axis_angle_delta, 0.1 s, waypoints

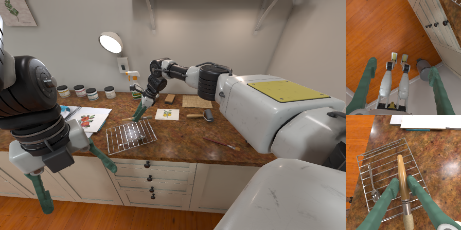R 785 -316 94, 27 48 -83, 87 -49 -1, 20. L 434 -9 264, 0 0 -100, 0 -100 0, 124. Camera 166 -57 596, 60 -52 -60, -66 -75 0

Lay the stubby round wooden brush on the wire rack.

right position: 1.9 3.7 -1.0; rotation: -0.21 -0.24 0.95 1.6; gripper: 1.5
left position: 0.0 0.0 0.0; rotation: -1.00 -0.05 -0.02 0.1
